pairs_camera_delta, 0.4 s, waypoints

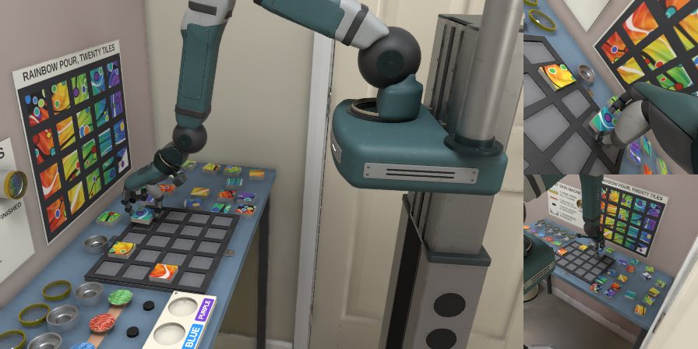R -286 90 1108, -7 85 53, -100 -8 0, 26, tips 15 18 124, 15 74 125, 6 45 63. Base. Camera 593, 2 -91 -41

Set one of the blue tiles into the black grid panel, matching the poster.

position x=-1 y=+6 z=+1 rotation rx=+0.4 ry=-0.5 rz=-0.1 grip=-15 thumb thumb_x=+0 thumb_y=+10 thumb_z=-2 index index_x=+1 index_y=-10 index_z=-2 middle middle_x=+0 middle_y=+0 middle_z=+0 | base forward=+0 left=+0 turn_left=+0.0
